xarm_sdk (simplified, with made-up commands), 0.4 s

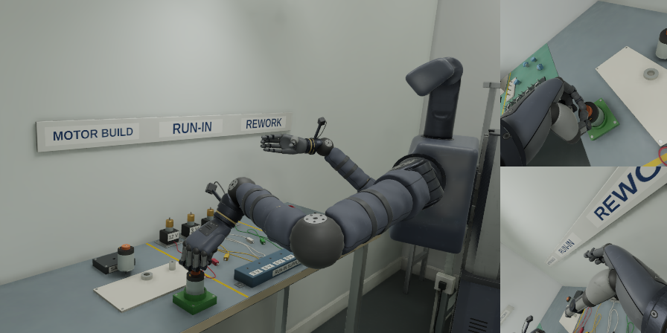R 596 -187 1143, 9 100 -1, 99 -9 9, 96, tips 15 -12 123, 21 106 124, 4 106 125, -13 107 122, -28 104 102. L 505 431 908, 12 -7 -99, -34 -94 2, 0, tips 18 -37 106, 19 -51 108, 7 -43 74, -10 -40 66, -21 -39 60. Base. Camera -36 1206 1374, 46 -86 -21, -88 -48 6
right.set_servo_cartesian([595.9, -187.3, 1143.2, 94.7, -84.9, 170.1])
right.set_gripper_position(850)
right.move_thumb(14.9, -12.0, 123.1)
right.move_index(21.1, 105.6, 124.2)
right.move_middle(3.9, 106.3, 125.3)
right.move_ring(-12.6, 106.7, 121.6)
right.move_little(-28.1, 104.4, 102.2)
left.set_servo_cartesian([504.8, 431.0, 907.6, 178.6, -7.7, -19.6])
left.set_gripper_position(0)
left.move_thumb(17.7, -37.1, 106.5)
left.move_index(19.1, -51.4, 108.2)
left.move_middle(6.7, -43.1, 74.3)
left.move_ring(-10.1, -40.1, 66.0)
left.move_little(-21.1, -38.8, 59.5)
base.move(0.0, 0.0, 0.0)

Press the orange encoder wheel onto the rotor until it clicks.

left.set_servo_cartesian([504.3, 431.1, 898.2, 178.7, -8.2, -19.6])
left.set_gripper_position(1)
left.move_thumb(17.7, -42.6, 106.5)
left.move_index(18.9, -50.4, 108.0)
left.move_middle(6.6, -43.2, 74.4)
left.move_ring(-9.5, -40.7, 66.0)
left.move_little(-21.0, -38.6, 60.0)
